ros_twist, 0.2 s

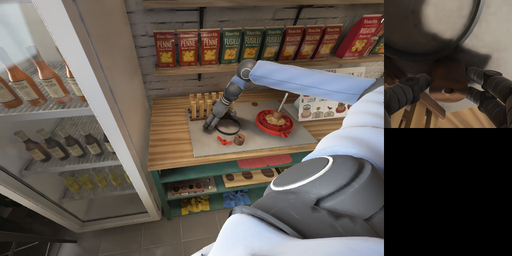R 624 -528 45, 33 20 -92, -51 86 0, 48, tips 0 -36 176, 15 35 178, -15 34 178. Base. Camera 122 -56 639, 60 -41 -68, -57 -82 0

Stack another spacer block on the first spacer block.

twist: {linear: {x: 0.000, y: 0.000, z: 0.000}, angular: {x: 0.00, y: 0.00, z: 0.00}}
gripper: {position: 0.029}
thumb: {thumb_x: 0.000, thumb_y: 0.044, thumb_z: -0.011}
index: {index_x: 0.000, index_y: -0.034, index_z: -0.006}
middle: {middle_x: 0.000, middle_y: -0.031, middle_z: -0.005}
cmd_vel: {linear: {x: 0.000, y: 0.000}, angular: {z: 0.00}}
